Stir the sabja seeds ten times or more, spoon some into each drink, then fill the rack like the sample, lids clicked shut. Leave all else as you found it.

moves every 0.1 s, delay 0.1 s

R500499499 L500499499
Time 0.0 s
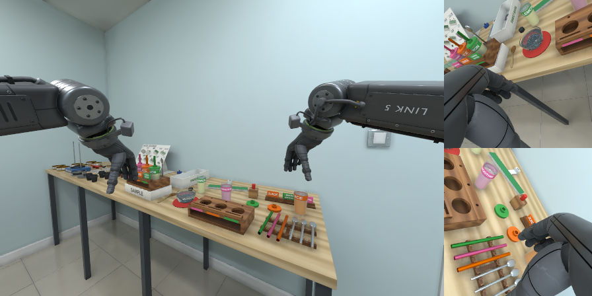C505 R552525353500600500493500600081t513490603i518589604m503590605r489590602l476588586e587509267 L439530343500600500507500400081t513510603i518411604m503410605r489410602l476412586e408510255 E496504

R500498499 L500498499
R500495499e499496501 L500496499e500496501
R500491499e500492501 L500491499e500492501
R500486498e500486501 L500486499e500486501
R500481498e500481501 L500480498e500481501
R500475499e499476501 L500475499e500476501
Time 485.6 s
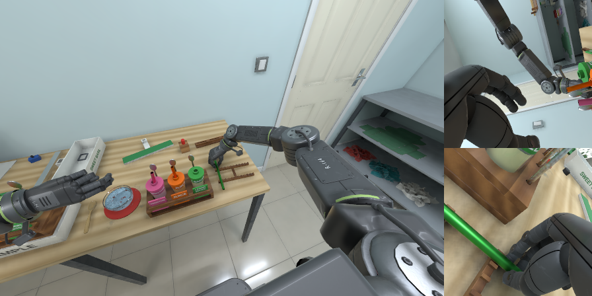C543 R493646373499600503404500472005t512529604i520547605m503547605r492534550l482533545e556571327 L420583308524537590404526514036t512485604i520436605m506436605r492466555l482467549e375566200 E480543

Rt502511496i499495498m501494497
Rt500501500i500501500m500500501r500500501l500500501
Rt500499500m500501500
Rt500499500i500502500m499502500
Rt500499499i500502500m499502499
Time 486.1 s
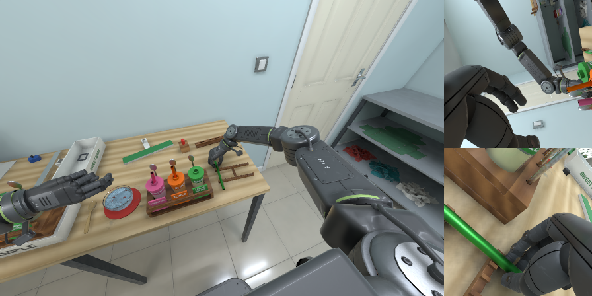C543 R493646373499600503404500472009t512527605i520549605m503548606r492534550l482533545e556571327 L420583308524537590404526514036t512485604i520436605m506436605r492466555l482467549e375566200 E480543

Rt500498500i500503500m499503500
Rt500496500i500505500m501505500r500500502l500500501
Rm502504500
Rt501499500l500500501
Rm502501500r500500502l500500501
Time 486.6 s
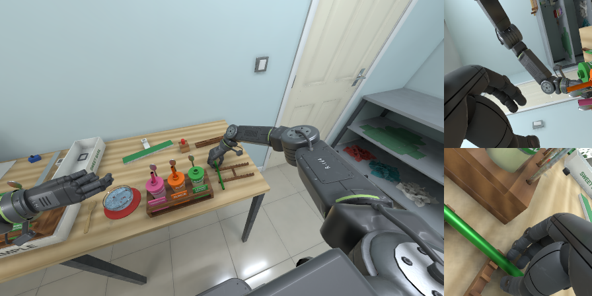C543 R493646373499600503404500472018t513524604i520555605m505554606r492534552l482533547e556571327 L420583308524537590404526514036t512485604i520436605m506436605r492466555l482467549e375566200 E480543

Rl500500501
Rr500500502l500500501
R501497499r500500502l500500501
R501494499l500500501
R501493499l500500501
R501496499l500500502
R501500499
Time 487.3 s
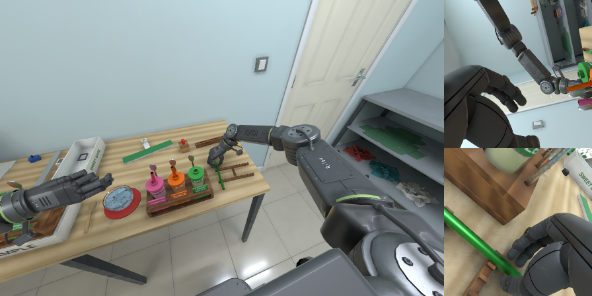C543 R493644373499600503404500472018t513524604i520555605m505554606r492534555l482533548e556570327 L420583308524537590404526514036t512485604i520436605m506436605r492466555l482467549e375566200 E480543

R501501499
hold
hold
hold
R501501498
R501502498t500503500i500497500m500497500
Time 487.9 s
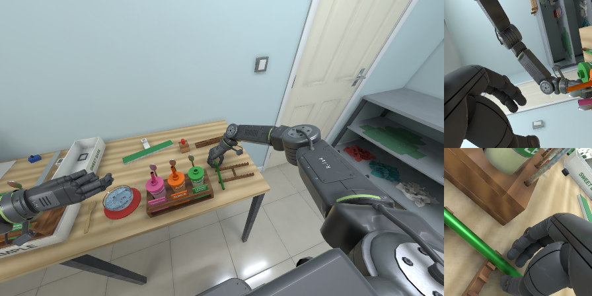C543 R493645373499600503404500472018t513524604i520555605m505554606r492534555l482533550e556571327 L420583308524537590404526514036t512485604i520436605m506436605r492466555l482467549e375566200 E480543

Rt500505500i500495500m500494500
R501501499i500495500
Rt500504500i500495500m500494500
Rt500499500i500495500m500499500
Rt500501500i500499500m500498499
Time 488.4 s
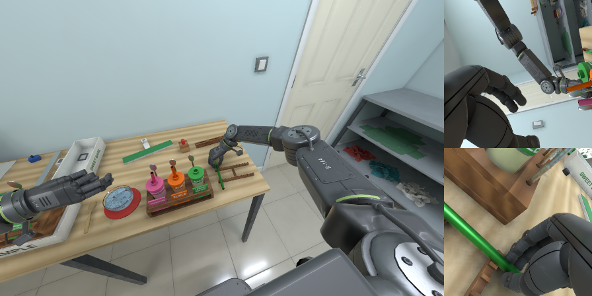C543 R493645373499600503404500472009t513527605i520549606m506549606r492534555l482533550e556571327 L420583308524537590404526514036t512485604i520436605m506436605r492466555l482467549e375566200 E480543

Rt501511497i499496498m499495497r500500499l501500499
Rt502520493i499493497m499491496r500500498l501500498
Rt502524490i498490496m499489495r500500497
Rt502522491l501500498
Ri498489496m500488494r500500498l501500498
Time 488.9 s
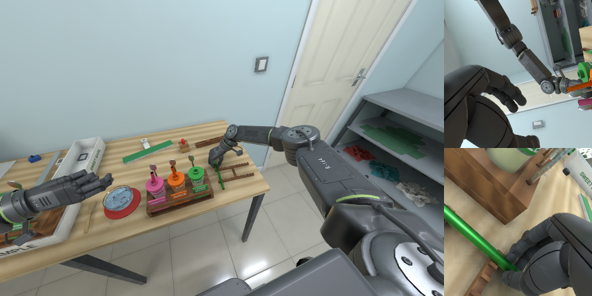C543 R493645373499600503404500472006t513530604i519548605m505548605r492534553l483533548e556571327 L420583308524537590404526514036t512485604i520436605m506436605r492466555l482467549e375566200 E480543

Rr500500498
Rr500500498l500500498
hold
Ri498490496r500500498l500500498
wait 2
R501488499r499501499l500501499
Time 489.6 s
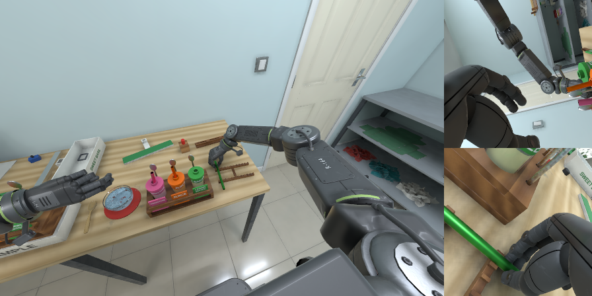C543 R493645373499600503404500472005t513529605i520547605m507547605r492534549l483533544e556571327 L420583308524537590404526514036t512485604i520436605m506436605r492466555l482467549e375566200 E480543

R501477499
R500467498501500500500
R500463496502500500500
R497459490505501501500t502523490r500501499l500501499
R495454483509501502500e527464498
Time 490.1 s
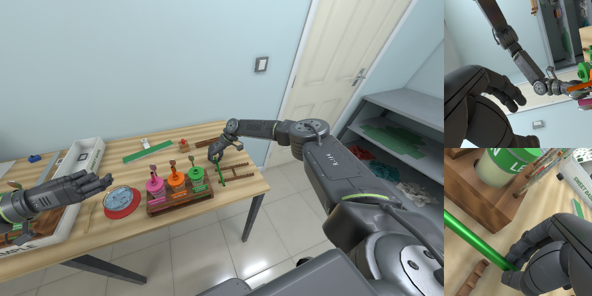C543 R493636372500600505404501472005t513529605i520547605m507547605r491534548l482534543e560566328 L421583308524537590404526514036t512485604i520436605m506436605r492466555l482467549e375566200 E480543

R491447473514501503500e532454494
R489442466517502504500e532449491
R487439461519502505500e529445487
R486439460520502506500
R483439462521501506500e515450485
